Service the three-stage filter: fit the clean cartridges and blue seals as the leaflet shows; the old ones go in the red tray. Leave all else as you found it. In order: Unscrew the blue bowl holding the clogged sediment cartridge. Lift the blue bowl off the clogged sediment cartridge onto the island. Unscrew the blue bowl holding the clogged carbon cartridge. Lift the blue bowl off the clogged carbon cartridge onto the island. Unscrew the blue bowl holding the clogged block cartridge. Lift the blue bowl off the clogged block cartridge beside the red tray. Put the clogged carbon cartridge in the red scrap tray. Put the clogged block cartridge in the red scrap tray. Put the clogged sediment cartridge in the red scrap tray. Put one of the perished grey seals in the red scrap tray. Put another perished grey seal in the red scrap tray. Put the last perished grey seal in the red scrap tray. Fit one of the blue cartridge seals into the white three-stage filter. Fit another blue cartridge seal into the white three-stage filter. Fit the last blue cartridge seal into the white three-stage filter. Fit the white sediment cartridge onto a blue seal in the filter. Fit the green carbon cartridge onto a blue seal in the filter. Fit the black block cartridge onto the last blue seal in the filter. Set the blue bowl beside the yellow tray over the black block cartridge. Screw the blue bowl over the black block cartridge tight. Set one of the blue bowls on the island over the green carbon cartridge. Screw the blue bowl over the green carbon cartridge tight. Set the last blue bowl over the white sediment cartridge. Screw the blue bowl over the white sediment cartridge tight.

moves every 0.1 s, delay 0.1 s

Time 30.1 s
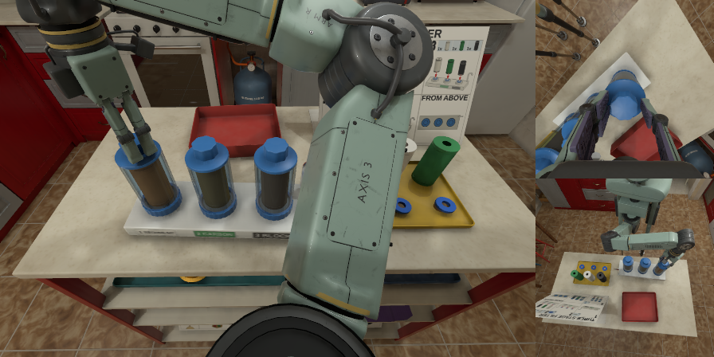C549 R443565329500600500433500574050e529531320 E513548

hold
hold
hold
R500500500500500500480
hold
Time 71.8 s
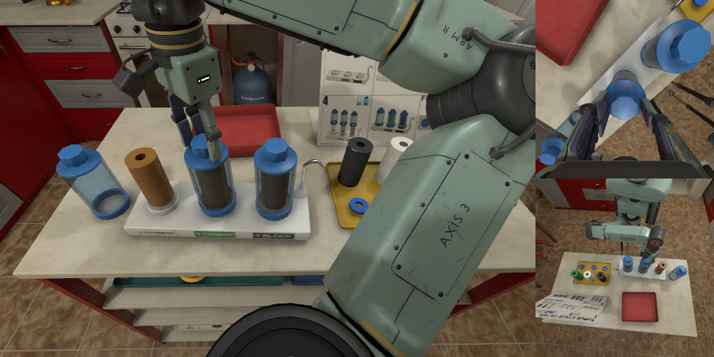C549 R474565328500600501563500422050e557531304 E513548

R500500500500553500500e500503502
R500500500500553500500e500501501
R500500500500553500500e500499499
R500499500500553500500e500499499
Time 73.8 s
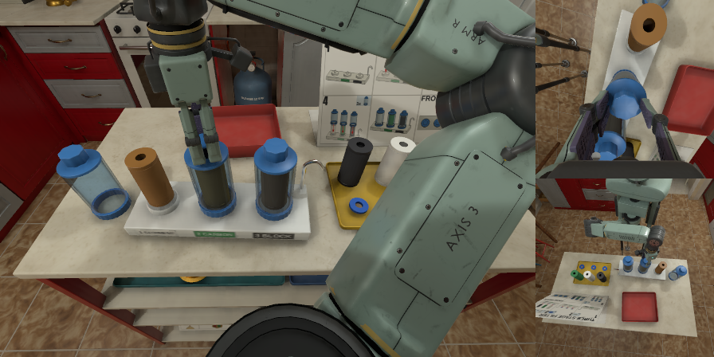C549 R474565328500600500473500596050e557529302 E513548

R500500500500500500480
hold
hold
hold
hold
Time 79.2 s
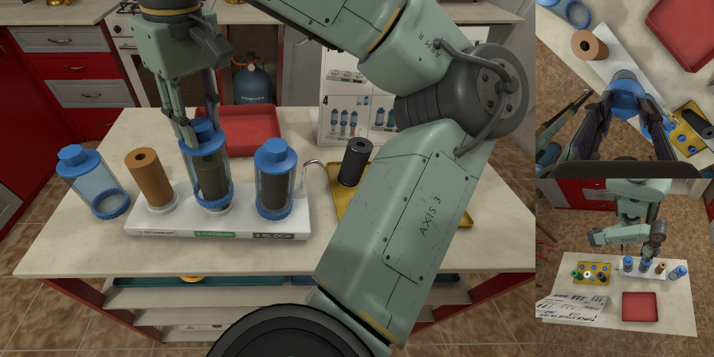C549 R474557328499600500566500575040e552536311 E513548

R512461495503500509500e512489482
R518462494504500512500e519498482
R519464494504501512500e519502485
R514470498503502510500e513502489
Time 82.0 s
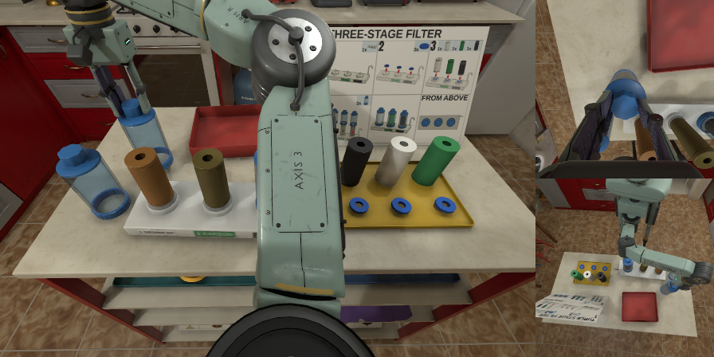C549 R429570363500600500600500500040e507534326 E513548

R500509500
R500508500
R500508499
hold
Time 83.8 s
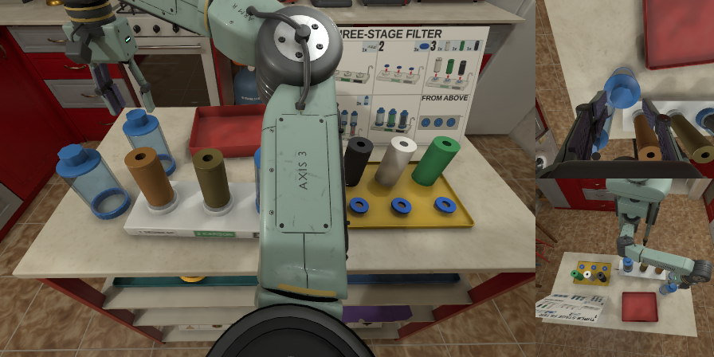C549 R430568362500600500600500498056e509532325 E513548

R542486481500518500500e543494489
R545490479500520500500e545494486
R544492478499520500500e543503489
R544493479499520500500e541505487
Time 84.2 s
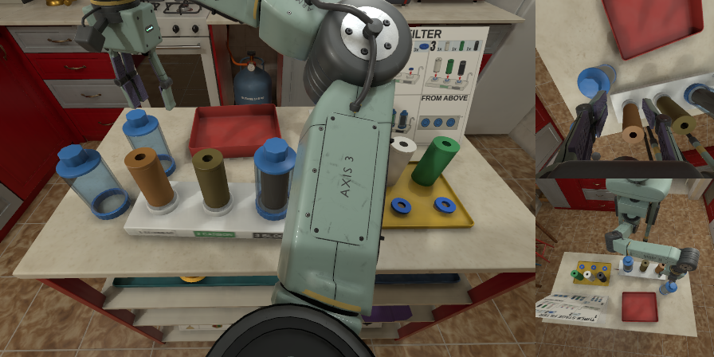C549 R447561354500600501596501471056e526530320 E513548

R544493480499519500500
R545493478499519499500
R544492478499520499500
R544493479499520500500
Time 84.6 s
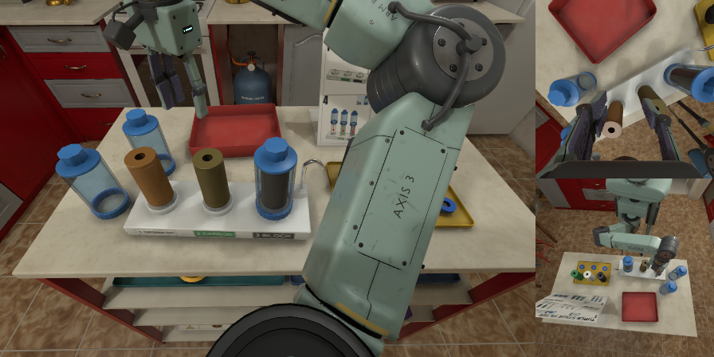C549 R467557345499600501584501445056e544530312 E513548

R544493479499519500500
R544493479499519500500
R544494479499520499500
R544496479499520499500
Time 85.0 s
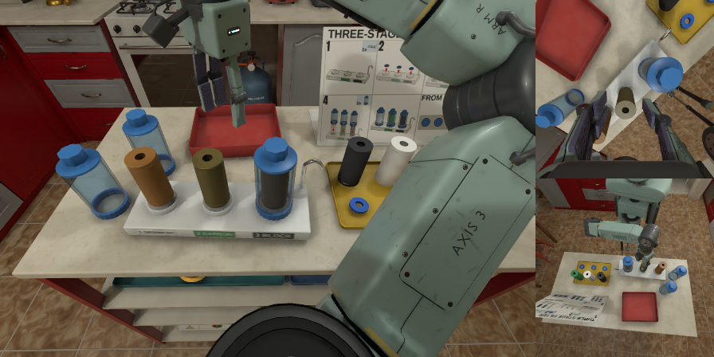C549 R485554336499600501564501424056e560529299 E513548

R539500482499517500500e526502465
R529506487499513500500
R518510491499508500500
R508511496499503500500
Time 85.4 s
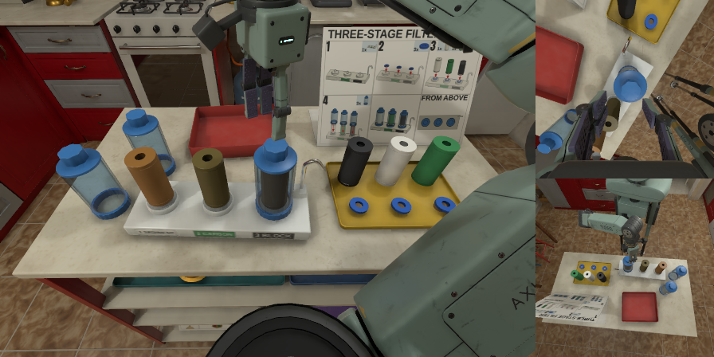C549 R502554328500600501543501410056e572530285 E513548

R502508499
R500504500
R500501500
hold
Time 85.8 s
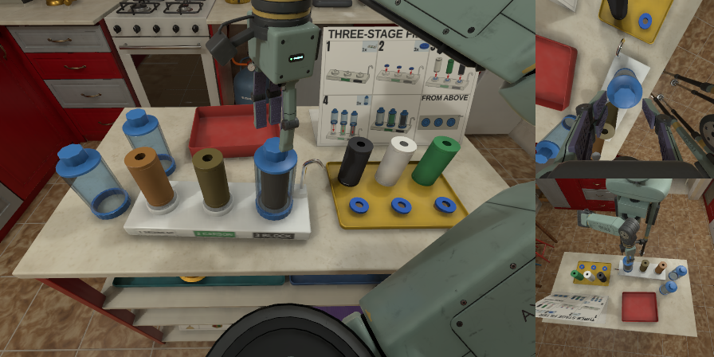C549 R504558327500600500541500409056e574532283 E513548

hold
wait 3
R500500500500523500500
R500500500500545500500e497484485
R500500500500554500500e498492493
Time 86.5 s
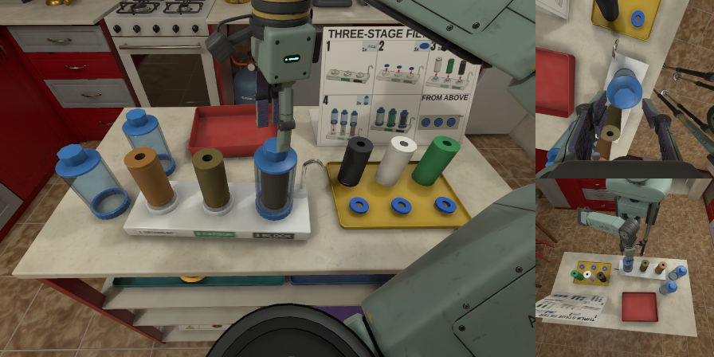C549 R504558327500600500519500402056e574530281 E513548

R500501500500550500500e500499498
R500507501500531500500e503507504
R500512500e505511506
R500515500
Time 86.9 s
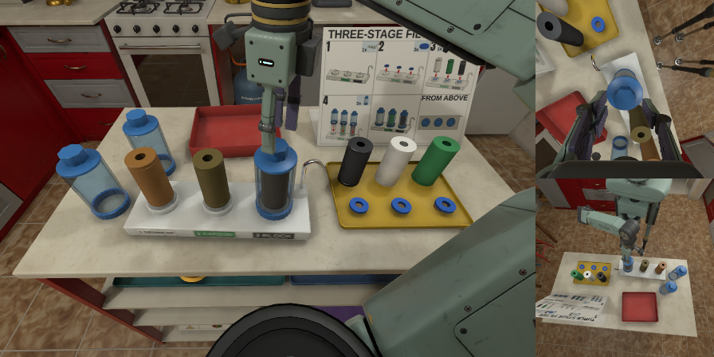C549 R504560327500600500462500407056e574529280 E513548

R500514500
R500512499
R500510499
R500506500
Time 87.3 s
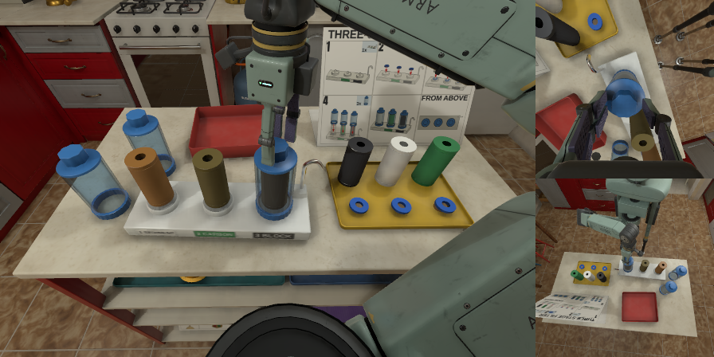C549 R504565327500600500463500407056e576532281 E513548

hold
hold
R500500500500500500474
hold
hold
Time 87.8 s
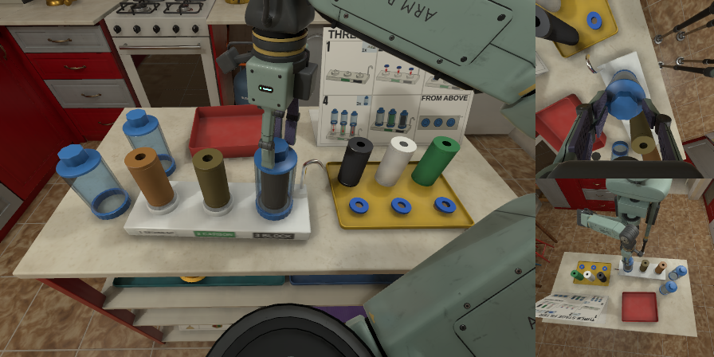C549 R504566327500600500463500407055e576533281 E513548

hold
hold
hold
hold
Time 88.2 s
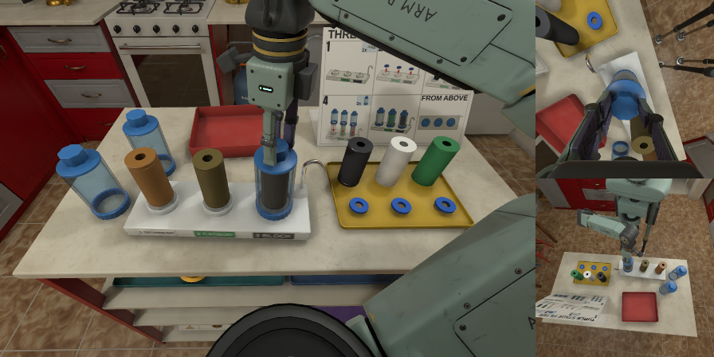C549 R504566327500600500463500407041e576533281 E513548

hold
R500499499500499500500
R500500500500494500500
R500500500500488500500
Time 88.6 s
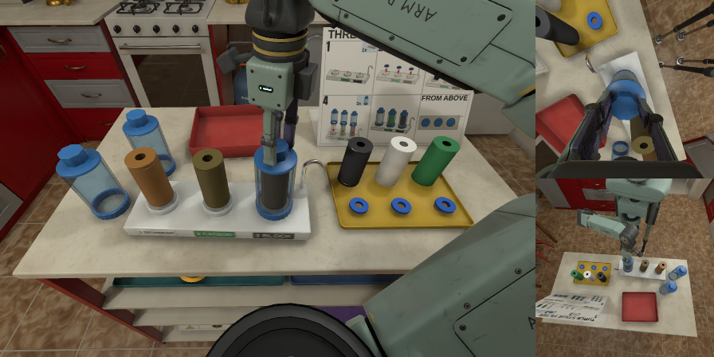C549 R504566327500600500463500407040e576533281 E513548

R500499500500480500500
R500499499500474500500
R500499499500467500500
R500499499500461500500e500510509
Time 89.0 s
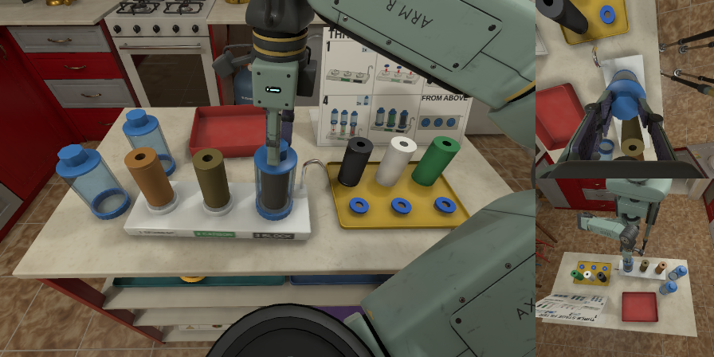C549 R504566327500600500488500401040e577538285 E513548

R500499499500455500500e499501502
R500499499500450500500e500502502
R500499499500449500500e500500501
R500499499500448500500e499498500
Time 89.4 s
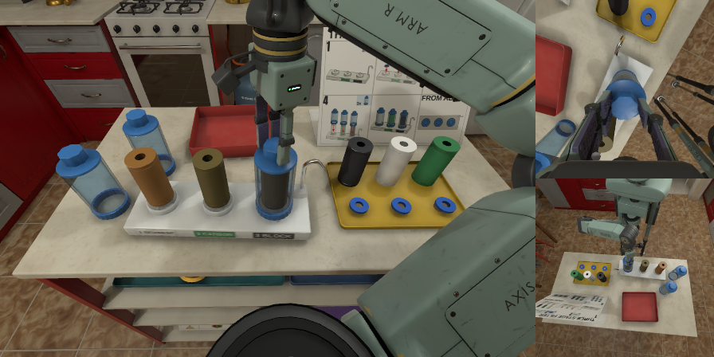C549 R504566327500600500550500413040e577541288 E513548

R500499499500448500500e499498499
R500499499500447500500e499499500
R500499499500448500500e499497498
R500499499500448500500e499499500
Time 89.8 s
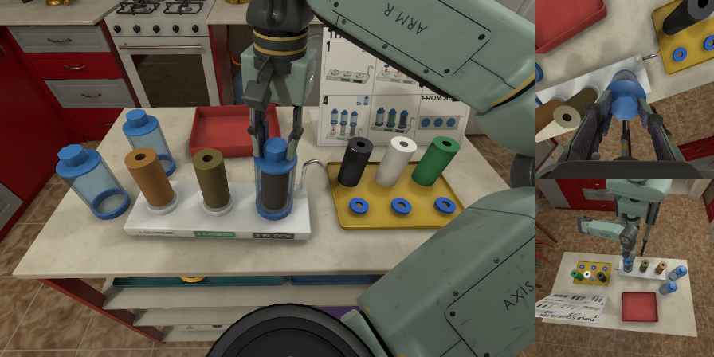C549 R504566327500600500593500465040e577541288 E513548

R500499499500447499500e499501502
R500499499500449499500e499508509
R500499499500456499500e500506506
R500499499500464500500e500505505
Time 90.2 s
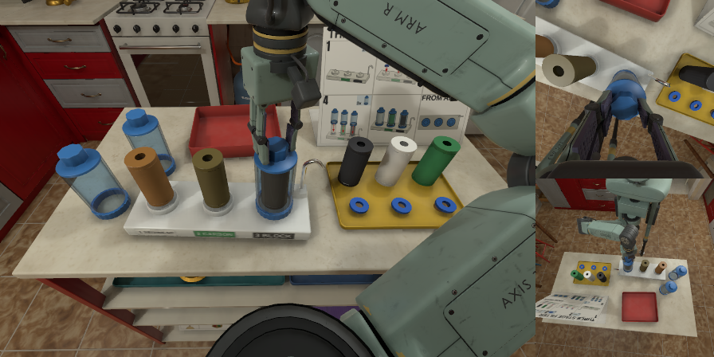C549 R504566327500600500588500548040e577542289 E513548

R500499499500480500500
R500500499500493500500
hold
hold
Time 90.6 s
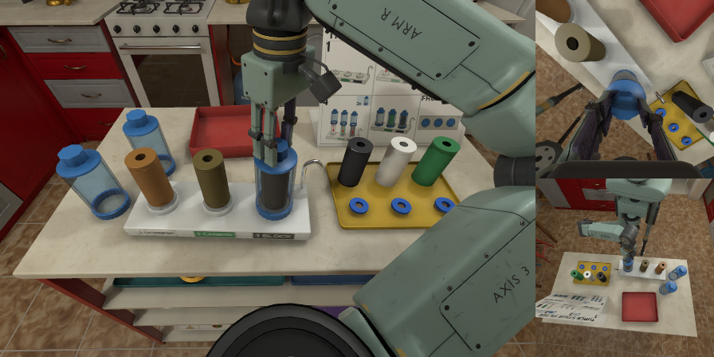C549 R504566327500600500567500574040e576544291 E513548

R500500499500500500510
hold
hold
hold
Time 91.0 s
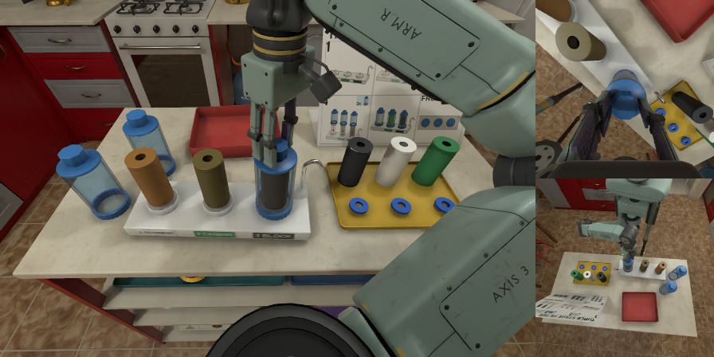C549 R504566327500600500566500575048e576544291 E513548

hold
hold
R500500501500504500500
R500500501500522500500
R500499501500542500500e499474478
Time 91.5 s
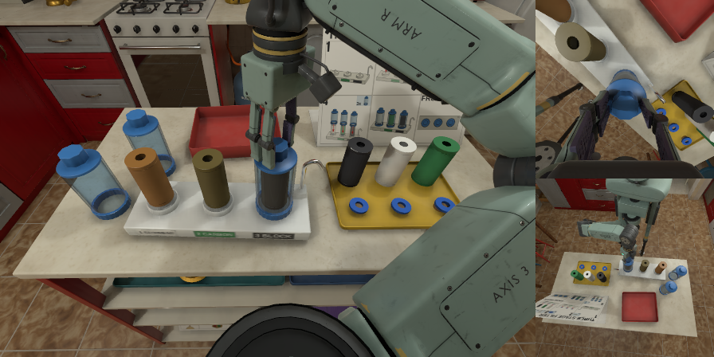C549 R504566327500600500568500573050e576544291 E513548

R500499500500551499500
R500500499500553500500
R500500500500552500500e497483483
R501500500500552500500e499495495
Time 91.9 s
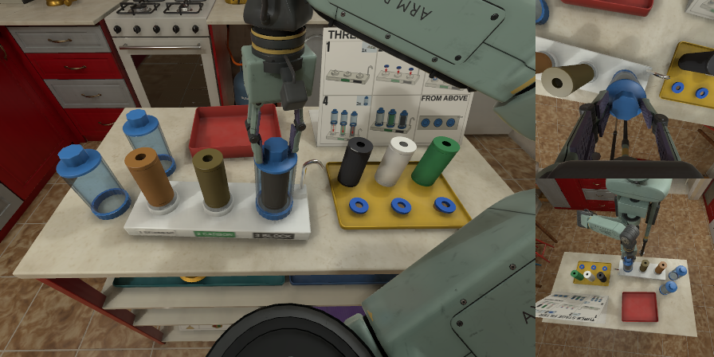C549 R504566328500600500599500513050e576532281 E513548

R500500500500554500500e502503501
R500500500500552500500e501502501
R500500500500553500500e501503502
R500500500500553500500e500500500
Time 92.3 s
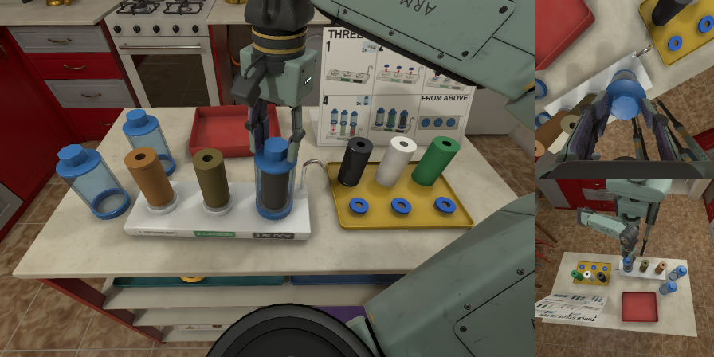C549 R504566327500600499580499440050e575531280 E513548

R500500500500553500500e501500499
R500500500500554500500e500500499
R500500500500553500500e500500500
R500500500500552500500e500499499
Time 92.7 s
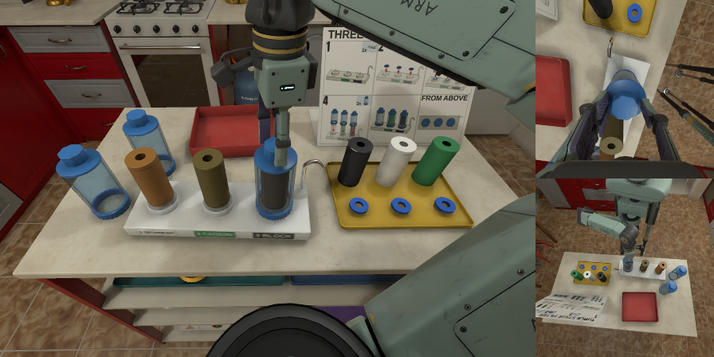C549 R504566328500600499513499401050e575531280 E513548

R500500500500552500500e501501500
R500500500500552500500e500499499
R500500500500553500500e500500500
R500500500500553500500e500500499
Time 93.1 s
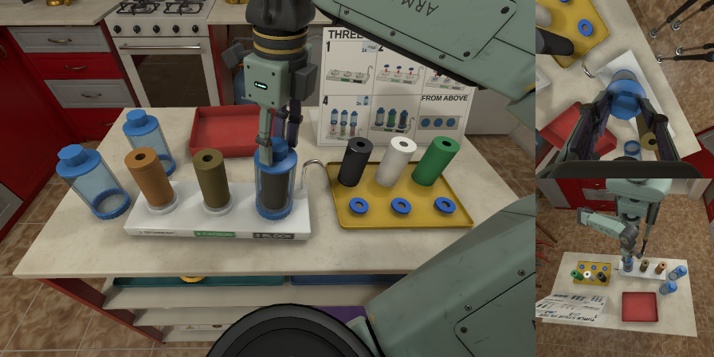C549 R504566328500600500440500420050e575531279 E513548

R500500500500552500500e500501500
R500500500500552500500e500502502
R500500500500553500500e500501501
R500500500500554500500e500502502
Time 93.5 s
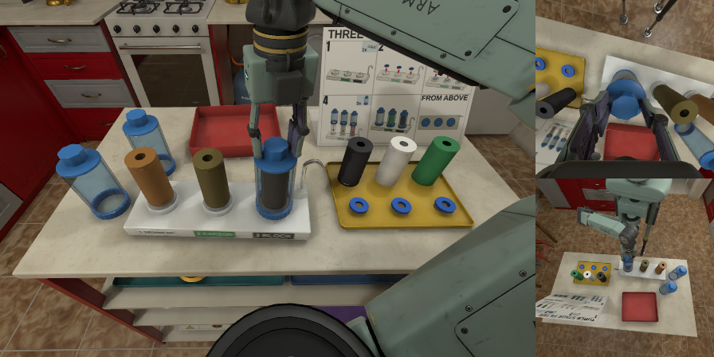C549 R504566328500600500401500485050e576531279 E513548

R500500500500553500500e500499500
R500500500500553500500e499496498
R500500500500553500500e499497498
R500500500500553500500e500502502
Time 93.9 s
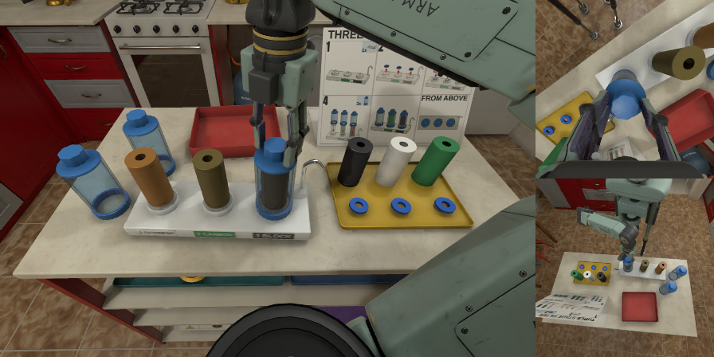C549 R504566328500600500415500552050e576531279 E513548

R500500500500553500500e500501501
R500500500500548500500e498495496
R500500500500530500500
R500500500500512500500
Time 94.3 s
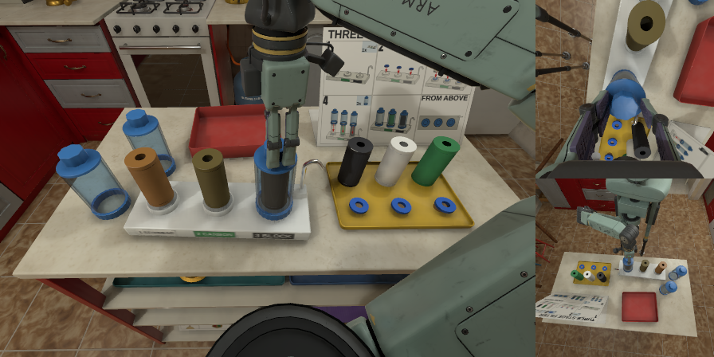C549 R504566328500600500476500597050e575530278 E513548

hold
hold
R500500500500499500480
hold
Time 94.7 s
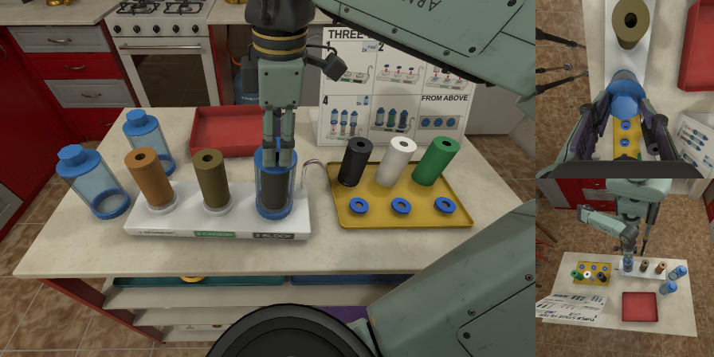C549 R504566328500600500495500600050e575529277 E513548

hold
hold
hold
hold
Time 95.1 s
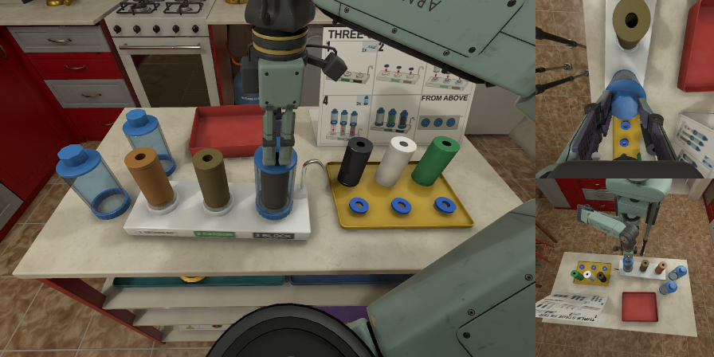C549 R504566328500600500494500600041e575529277 E513548

hold
hold
R500500500500498500500
R500500500500486500500
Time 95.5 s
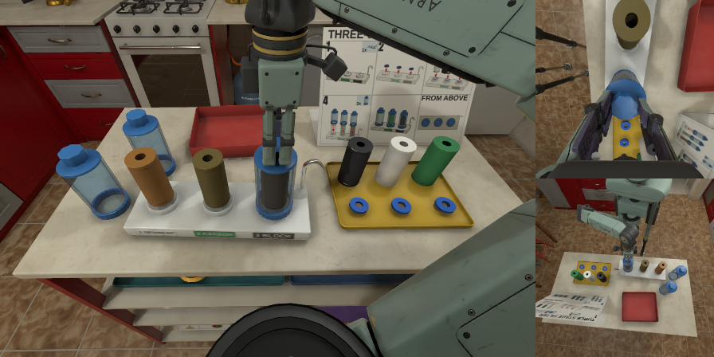C549 R504566328500600500494500600040e575529277 E513548

R500499500500472500500e504518517
R500499500500458500500
R500499500500449500500
R500499500500445500500e501519517
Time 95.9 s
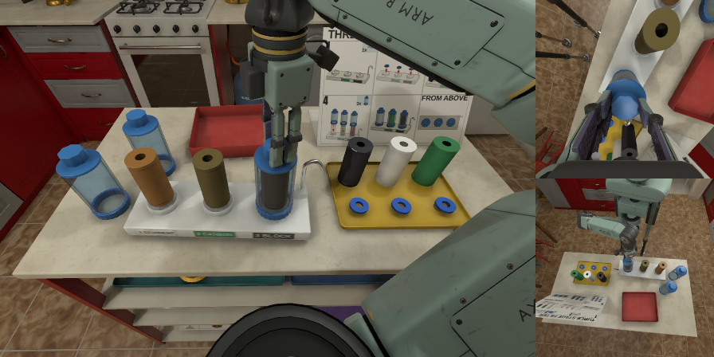C549 R504566327500600500449500586040e576536283 E513548

R500499500500445500500e500506506
R500499500500444500500e500499499
R500499500500444500500e500499499
R500499500500445500500e500498498
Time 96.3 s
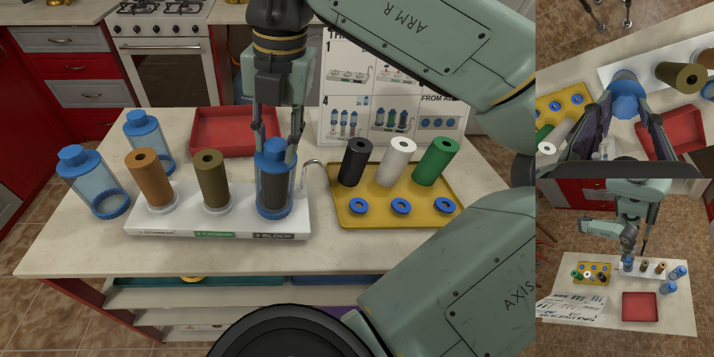C549 R504566328500600500405500531040e577541288 E513548

R500499500500445500500e500501501
R500499500500444500500e500501501
R500499500500444500500e500500501
R500499500500444500500e500499500
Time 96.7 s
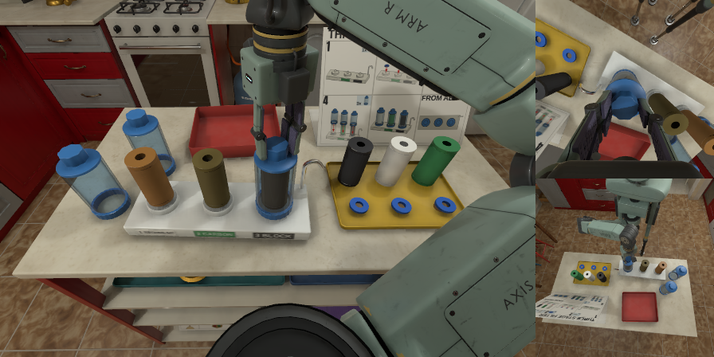C549 R504566327500600500418500443040e577541288 E513548

R500499500500445500500e499498499
R500499500500444500500e499499500
R500499500500444500500e500498499
R500499500500445500500e500496497
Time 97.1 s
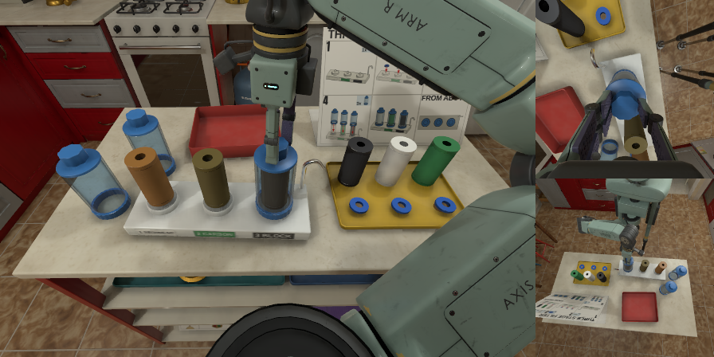C549 R504566327500600500487500401040e576541288 E513548

R500499500500445500500e500500500
R500499500500444500500e500501501
R500499501500444500500e500501501
R500499501500444500500e500500500
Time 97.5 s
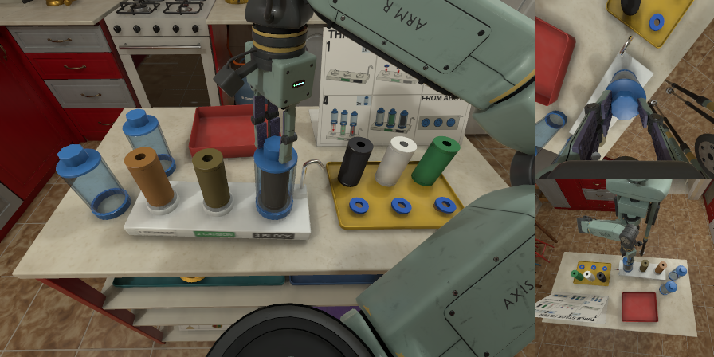C549 R504566327500600499564499423040e576540288 E513548

R500499501500445500500e500498499
R500499500500444500500e500499500
R500499500500444500500e500499499
R500499501500445500500e500501501
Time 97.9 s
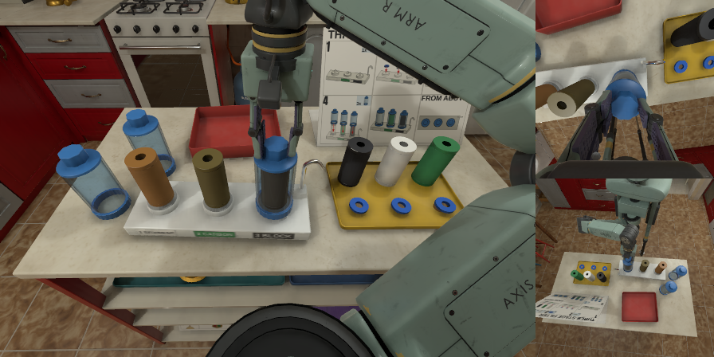C549 R504566327500600500600500494040e576540288 E513548

R500499501500445500500e500503503
R500499501500454500500
R500499500500465500500e499515514
R500500500500479500500
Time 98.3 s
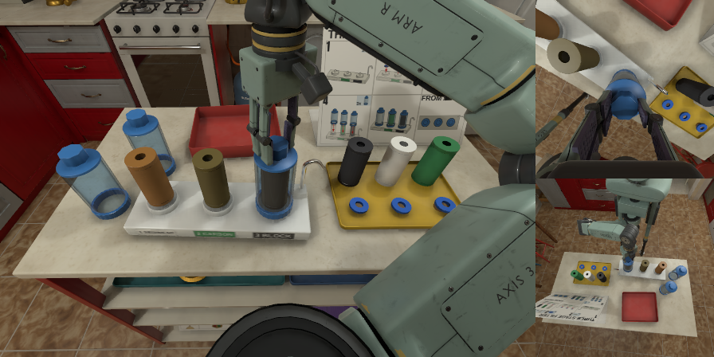C549 R504565327501600500578500563040e576542290 E513548

hold
hold
hold
R500500501500500500510
hold
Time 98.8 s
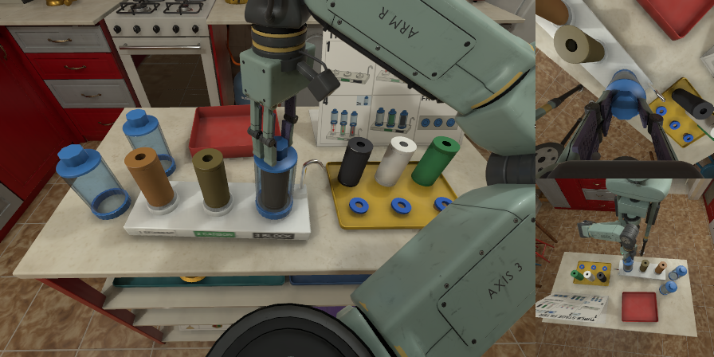C549 R504566327501600500570500572040e576545293 E513548

hold
hold
hold
R500500499
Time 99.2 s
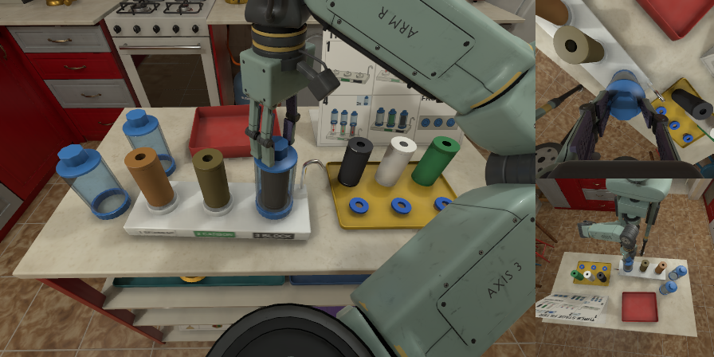C549 R504566328501600500570500572050e576545293 E513548

R500500499500512500500
R500499499500532500500e502480481
R500499500500547500500
R500500500500552500500e498469471
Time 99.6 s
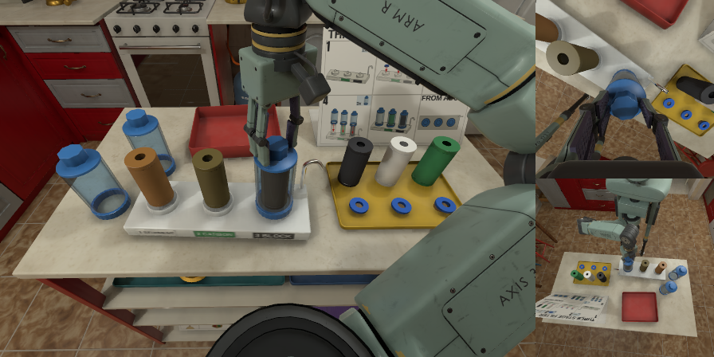C549 R504565327501600500588499547050e576541289 E513548

R500500500500552501500e497475476
R500500500500552501500e498486486
R500500500501552500500e500497496
R500500500500551500500e501502501
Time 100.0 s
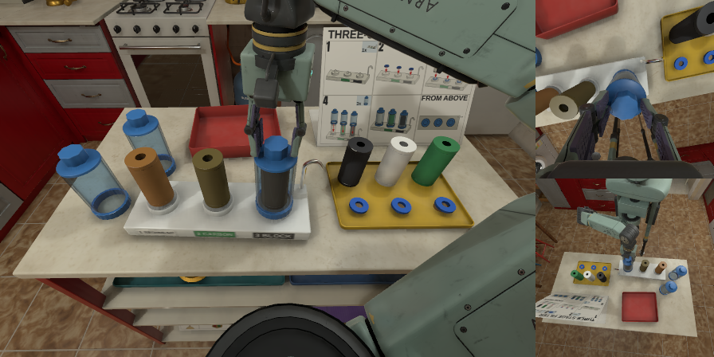C549 R504565328500600500596500471050e575531280 E513548

R500500500500553500500e501502501
R500500500500552500500e500498498
R500500500500553500500e500500499
R500499500500552500500e500499499
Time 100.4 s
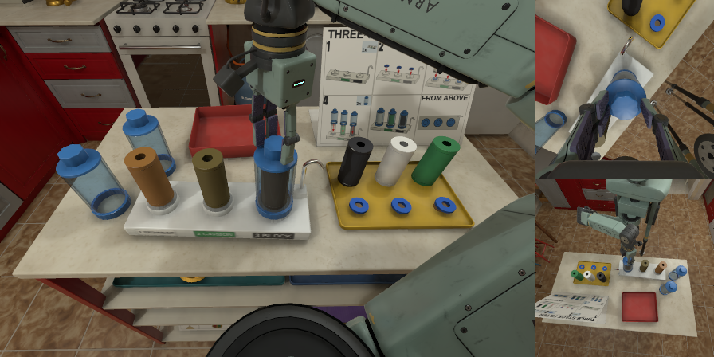C549 R504565327500600500548500412050e575531279 E513548

R500500500500553500500e501501500
R500500500500554500500e501501500
R500500500500552500500e501502500
R500500500500553500500e501503502
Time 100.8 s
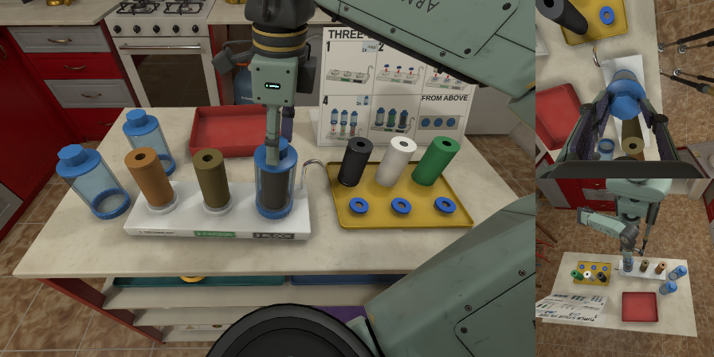C549 R504565327500600500472500404050e575531279 E513548

R500500500500553500500e501500500
R500500500500552500500e500496496
R500500500500553500500e500498497
R500500500500552500500e500501500
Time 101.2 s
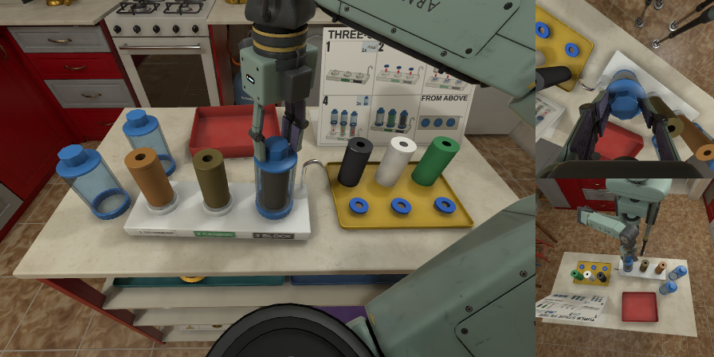C549 R504565327500600500413500451050e575531279 E513548

R500500500500553500500e501501501
R500500500500552500500e501502502
R500500500500552500500e500500500
R500500500500552500500e500501501
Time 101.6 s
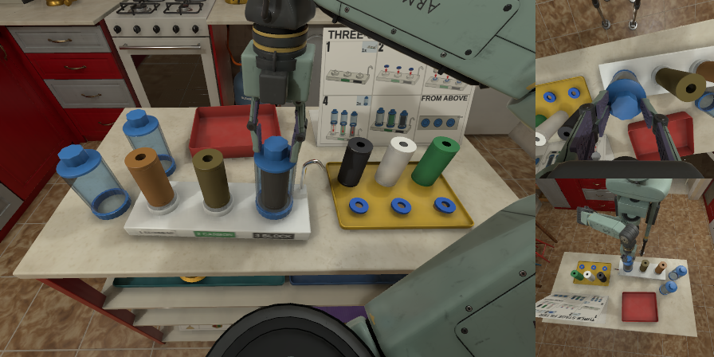C549 R504566327500600500402500518050e575531279 E513548

R500500500500554500500e500499499
R500500500500553500500e500500500
R500500500500552500500e500501501
R500500500500553500500e499497497
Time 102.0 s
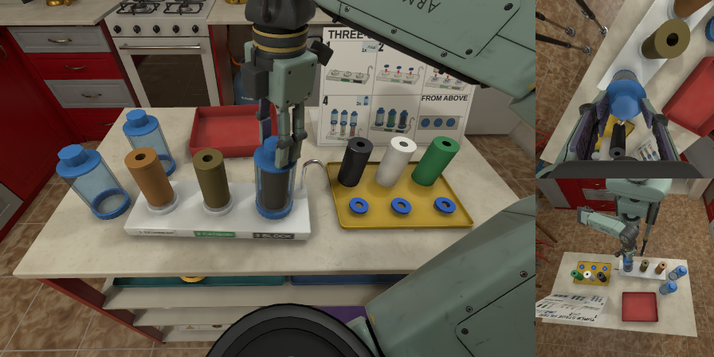C549 R504565327500600500450500587050e575531279 E513548

R500500500500540500500e499498498
R500500500500520500500
hold
hold
